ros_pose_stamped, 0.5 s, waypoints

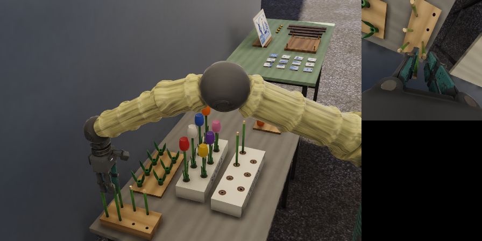R 886 -376 202, 0 0 -100, 31 95 0, 25. Base. Camera 619 574 1043, 1 -85 -53, -100 3 -5
pose: {position: {x: 0.8858, y: -0.3758, z: 0.2024}, orientation: {x: -0.157, y: -0.988, z: 0.000, w: 0.002}}
gripper: {position: 0.0245}
base: {forward: 0.0000, left: 0.0000, turn_left: 0.000}

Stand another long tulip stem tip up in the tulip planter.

pose: {position: {x: 0.8851, y: -0.3757, z: 0.1720}, orientation: {x: -0.157, y: -0.988, z: 0.000, w: 0.001}}
